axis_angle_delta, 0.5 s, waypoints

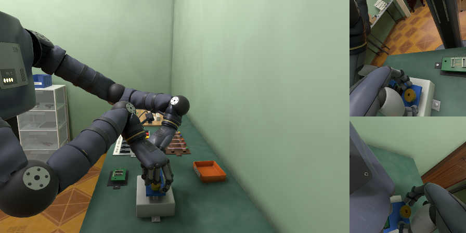R 509 -47 91, 0 1 -100, 83 -56 0, 41, tips 15 19 124, 24 75 125, 7 75 125, -10 41 66, -21 39 59. L 501 73 90, 0 -1 -100, 67 74 0, 42, tips 15 -18 124, 24 -75 126, 6 -75 125, -10 -41 66, -22 -39 59. Base. Camera 519 -660 446, 6 97 -24, 100 -5 4

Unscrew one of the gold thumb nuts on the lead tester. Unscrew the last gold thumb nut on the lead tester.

right position: 0.0 0.0 0.0; rotation: -0.99 -0.14 0.08 0.4; gripper: 2.0; thumb: 0.0 1.1 0.0; index: 0.0 -1.1 0.0; middle: 0.0 -1.2 0.0; ring: 0.0 0.0 0.0; little: 0.0 0.0 0.0
left position: 0.0 -0.1 0.0; rotation: 0.59 -0.23 0.78 0.3; gripper: 1.9; thumb: 0.0 -1.2 0.0; index: 0.0 1.3 0.0; middle: 0.0 1.2 0.0; ring: 0.0 0.0 -0.1; little: 0.0 0.0 0.0
base: 0.0 0.0 0.0
